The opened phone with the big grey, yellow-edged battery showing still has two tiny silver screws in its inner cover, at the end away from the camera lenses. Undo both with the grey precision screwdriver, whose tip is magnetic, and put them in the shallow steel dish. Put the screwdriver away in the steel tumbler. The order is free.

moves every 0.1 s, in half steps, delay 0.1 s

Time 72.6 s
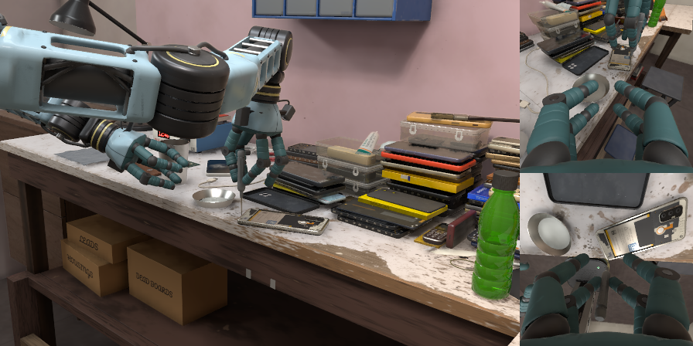C516 R497569488486599498568508427044t519470631i519530631m481510629r481486631e477522419 L461573507589542484483500402020t519518631i519482631m481482631r481518631e343532545

R504498472498654499500
R498498471500654500500
R492500474499654502500
R488500474499654502500
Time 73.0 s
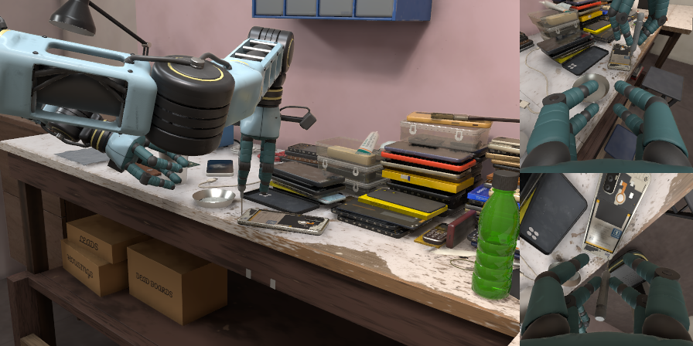C516 R498569484490599509492508401044t519470631i519530631m481510629r481486631e479525409 L461573507589542484482500402020t519518631i519482631m481482631r481518631e343532545

R482500479499654502500
R479498482499654502500
R473500486499654502500
R474498491499654502500
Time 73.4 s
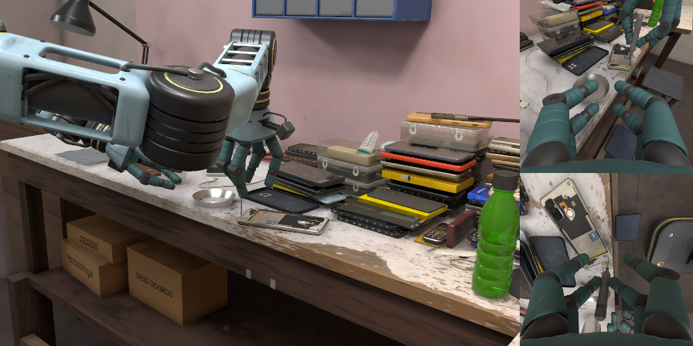C516 R496569481499599514422508438044t519470631i519530631m481510629r481486631e480527400 L461573507589542484482500402020t519518631i519482631m481482631r481518631e343532545

R472500496499654502500
R472498501500656500500
R472498507500656500500
R474498512500656500500
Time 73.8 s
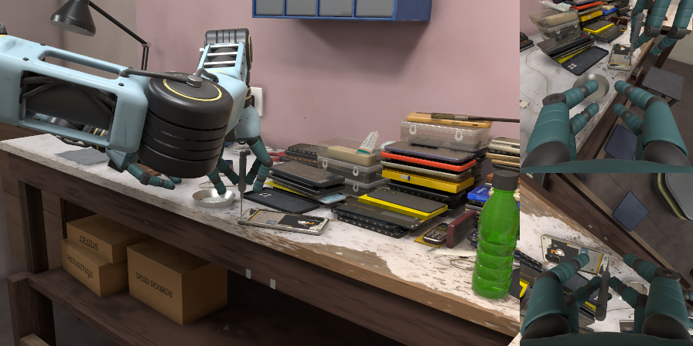C516 R492569480509599510402507516044t519470631i519530631m481510629r481486631e479529400 L461573507589542484482500402020t519518631i519482631m481482631r481518631e343532545

R477500517500654500500
R481500519500650500500
R487500519500632500500
R490498516500606500500
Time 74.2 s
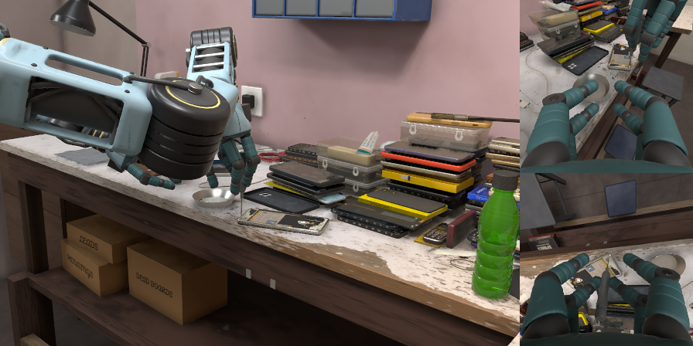C516 R489569483513599500445508583044t519470631i519530631m481510629r481486631e478531407 L461573507589543484483500402020t519518631i519482631m481482631r481518631e343532545

R494500511500568500500
hold
hold
R498500499500504500500
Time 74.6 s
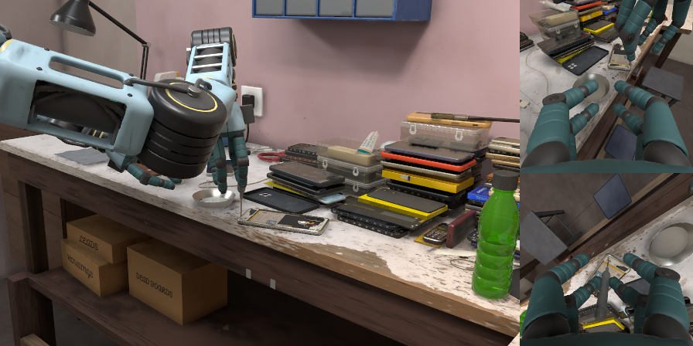C516 R488569484512599495479508598044t519470631i519530631m481510629r481486631e476533413 L461573507589542484483500402020t519518631i519482631m481482631r481518631e343532545

hold
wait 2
R498500499499500497500
R498502499
R498506499497500497500
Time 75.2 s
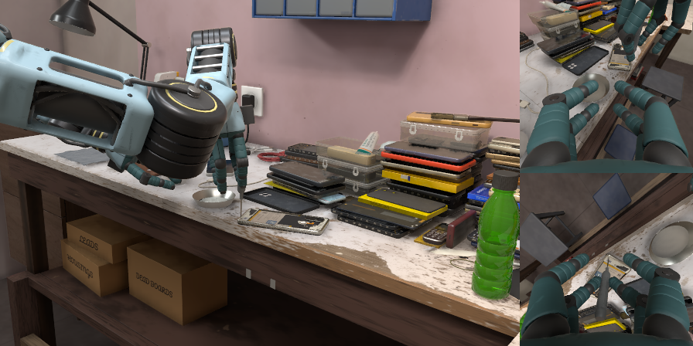C516 R488569484512599495481508598044t519470631i519530631m481510629r481486631e476533413 L461573507589542484483500402020t519518631i519482631m481482631r481518631e343532545

R498508499
hold
hold
hold
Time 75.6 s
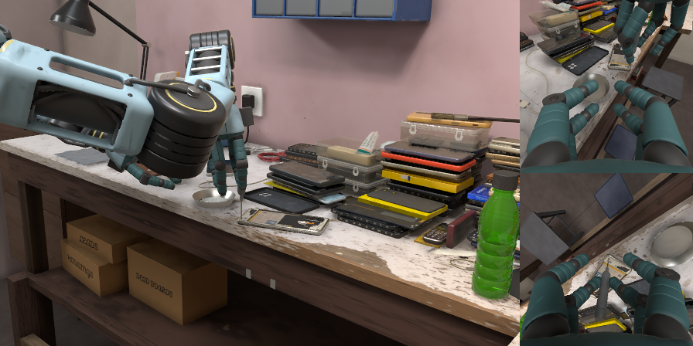C516 R488570485514599493481509598044t519470631i519530631m481510629r481486631e476533414 L461573507589542484483500402020t519518631i519482631m481482631r481518631e343532545

R499502497500492500500
R499502496500482500500
R501502492500464500500
R502502490502448501500
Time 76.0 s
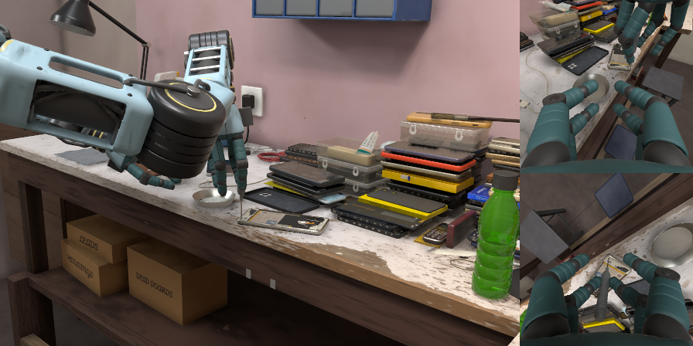C516 R488570484514599494478510597044t519470631i519530631m481510629r481486631e476533413 L461573507589542484483500402020t519518631i519482631m481482631r481518631e343532545

R503502486502430501500
R504502484500418500500
R506502483500410500500
R508502484499408502500
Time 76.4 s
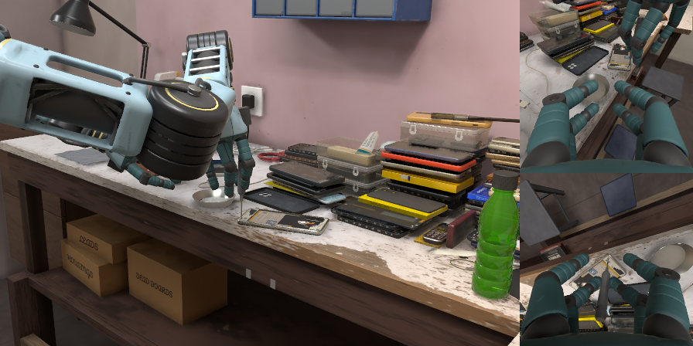C516 R488570483515599499448509585044t519470631i519530631m481510629r481486631e477532409 L461573507589542484482500402020t519518631i519482631m481482631r481518631e343532545

R512502485499406502500
R513502488499406502500
R514502490500406500500
R513502492500406500500
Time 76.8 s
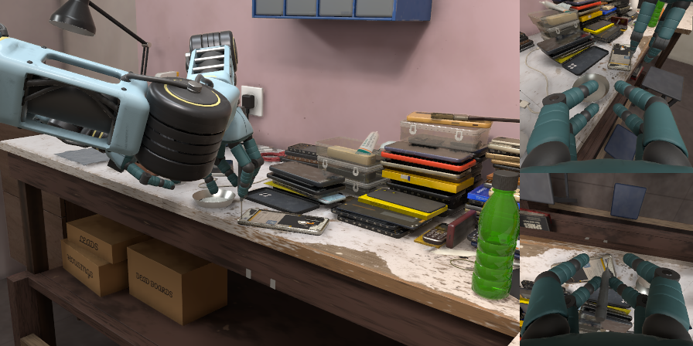C516 R490570481514599505417509556044t519470631i519530631m481510629r481486631e478530403 L461573507589542484482500402020t519518631i519482631m481482631r481518631e343532545

R515502493500406500500
R517502495500404500500
R516504497500404500500
R515504499500404500500
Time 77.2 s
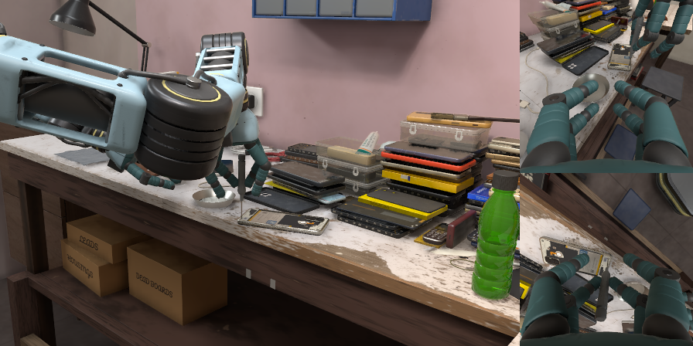C516 R492570480510599511401509509044t519470631i519530631m481510629r481486631e479529399 L461573507589542484483500402020t519518631i519482631m481482631r481518631e343532545

R515504501500406500500
R516502504500406500500
R514502507500406500500
R512502509500406500500
